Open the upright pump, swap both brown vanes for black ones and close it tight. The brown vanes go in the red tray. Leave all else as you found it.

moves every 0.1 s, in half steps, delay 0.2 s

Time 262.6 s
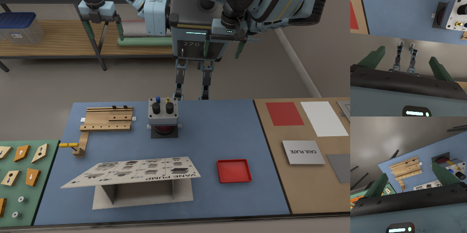C558 R432616407500600500600500492110e417576482 L545617387499600500400499508110e616584409

hold
R500494500 L500494500e499508490
R500480502e490492499 L500478502498500500500e495518477
R502462502498500500500e486482500 L499462504e490514472
R500450502e490468501 L500450502e485502478
R499440504e498456502 L500440502498500500500e482490485
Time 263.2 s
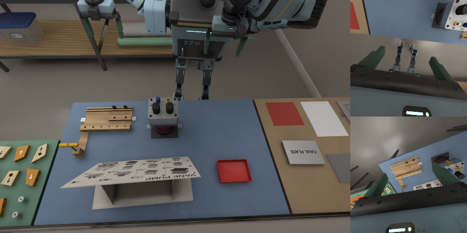C558 R432611407501600500600499492110e416574482 L545613388499600499400499508110e615587405

R500448502e498456502 L500448502e485482492
R500454502498500500500e500454502 L500454502e488476498
R500460500e499456504 L498460500e494472503
R500462500500500500500e500456500 L500462500e495466509
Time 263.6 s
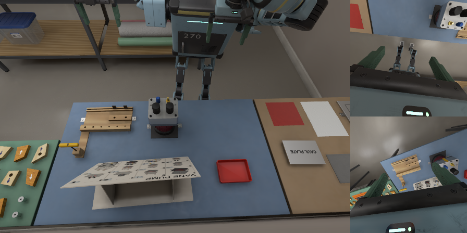C558 R432600408501600499600499492110e415566482 L545602388499600498400499508110e612584403

R500468498502500500500e501456496 L500470498e498466512
R501482494e501460494 L499486494502500500500e501474510
R499500492502500500500e499482492 L499502492504500501500
R499508494e497500492
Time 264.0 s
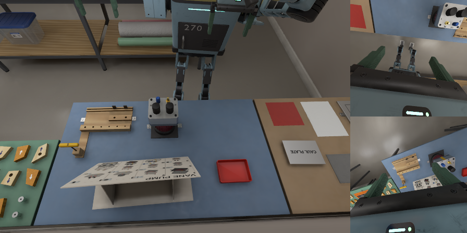C558 R432592408501600499600499492110e416555482 L545594388499600499400499508110e611576405

R498506498502500500500
hold
R501496504
B501499501
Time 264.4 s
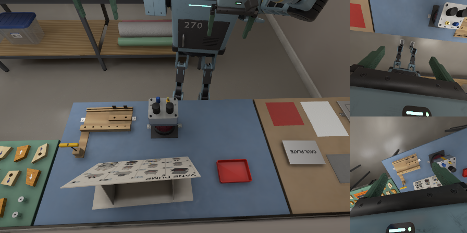C558 R432594407500600501600500492110e415555481 L545595387499600500400499508110e611576405

L500500500 B506495504
B514487510
B523479516
B530474522
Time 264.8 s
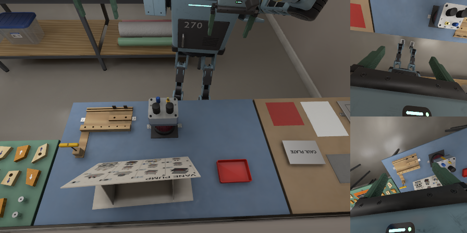C558 R432593405500600500600500493110e415555479 L545595387498600500400498507110e611576405

B534470524
B536469525
B535470525
B530474522
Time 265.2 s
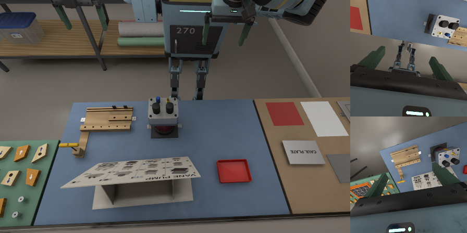C558 R425594386500600501600500499110e404555461 L539596374499600500400499501110e605576398

B523479517
B515486511
B507494505
hold
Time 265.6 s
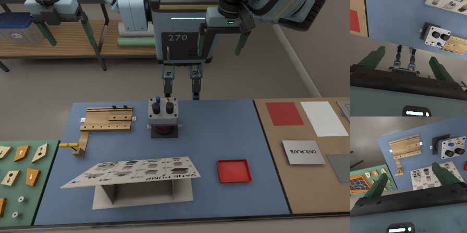C558 R420594367500600501600499505110e395555440 L534596362499600500400499495110e599576390

hold
hold
hold
hold
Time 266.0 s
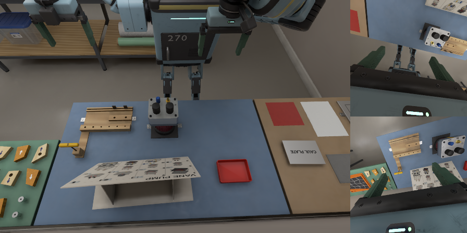C558 R421593367500600500600500506110e393555437 L535595363499600500400499494110e598576389

hold
hold
hold
R496502501
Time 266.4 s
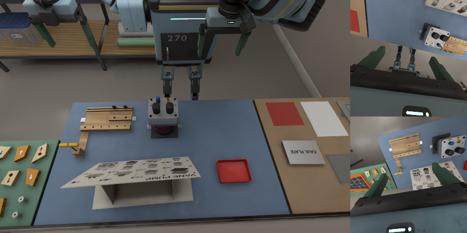C558 R420594366500600500600500506110e393555437 L534595362499600500400499494110e598576389

R485506504500502500500
R473510508500504500500
R460516515500506500500
R447524521500506500500e472524528
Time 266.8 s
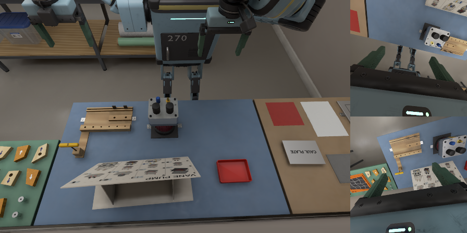C558 R418594367500600500600500505110e393555438 L534595362499600500400499494110e598576389

R438534524500508500500e469530534
R436544528500508498500e463542537
R435558532502506498500e457556535
R437568532502504498500e457564533
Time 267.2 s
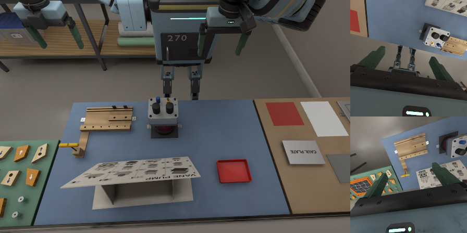C558 R405602372501600500600499499110e384563445 L534595362499600500400499494110e598576389

R448580529505502497500e458572529
R460588525505498495500
R477592519505494495500
R494598511505488497500e472588500
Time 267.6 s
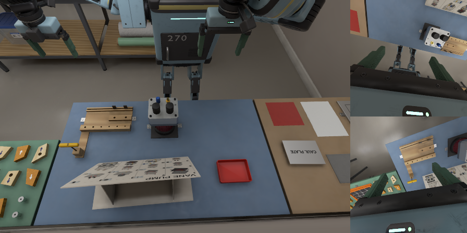C558 R394618379504600503600496498110e375579451 L534595362499600500400499494110e598576389

R512596504505484497500e478590487
R529592496503480496500e483592477
R542582488500476498500e490584468
R555574481500472500500e498582455
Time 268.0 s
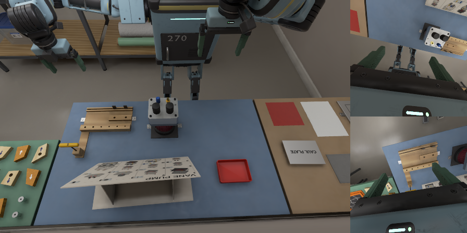C558 R395639380507600506599492509110e370598449 L534595362499600500400499494110e598576389

R562566478498470500500e503572450
R566554475496470501500e509560447
R566540475494470503500e513546445
R564530476494472503500e515536450
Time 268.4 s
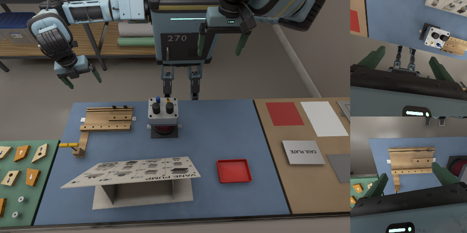C558 R406652376506600506596492527110e370611442 L534595362499600500400499494110e598576389

R559524480494476503500e514526455
R551516483493478505500e516522458
R540512487495482503500e513516467
R530506490496488501500e509510477 L500500500
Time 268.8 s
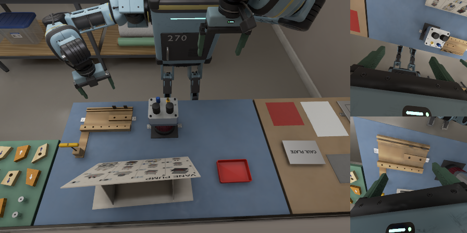C558 R421659371501600502588498548110e374621429 L534595362499600500400499494110e598576389

R517504494498492502500e506504485
R508502499
hold
hold
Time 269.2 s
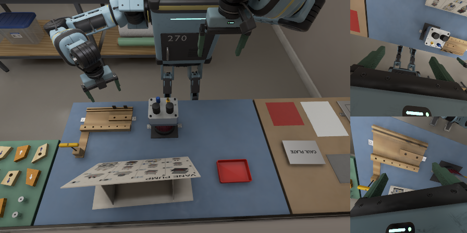C558 R425660369500600500584500554110e375622426 L534595362499600500400499494110e598576389

R500482500500500500460 L508512501e515496506
R498464498500500500460 L518524504e531492512
R490460485500500500460 L529536506e544490518
R476470468500500500465 L537548509e554494521
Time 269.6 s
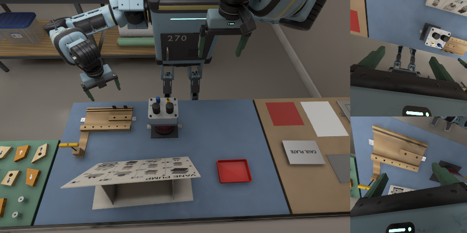C558 R425656369500600500584500554094e375621425 L536598363499600500400499494110e601575390

R459484442 L545560510e562492533
R442496420 L553572511e570500534
R432506404500498500500e520502458 L557578512e567520525
R427514397500490502500e525502451 L559580512502500500500e564540519
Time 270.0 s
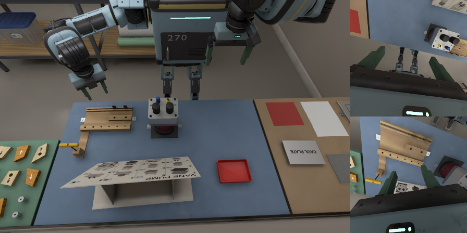C558 R417652358501600500584500554059e378621420 L545610365499600499400499494110e614574396

R428520393498472502500e532504444 L559578514e562544521
R435532398498450502500e536502442 L559576514
R450546410500428502500e535490448 L555572513
R462550424498416502500e530474456 L551566513
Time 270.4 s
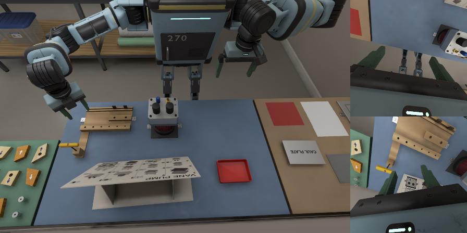C558 R402657336501600501572499570059e384622408 L558628368499600500400499494110e627583401

R468552437498412502500e529482462 L545562512
R473548448498416502500e531496464 L537552509
R483540461498434502500 L527538506
R490526472498454502500 L520526505
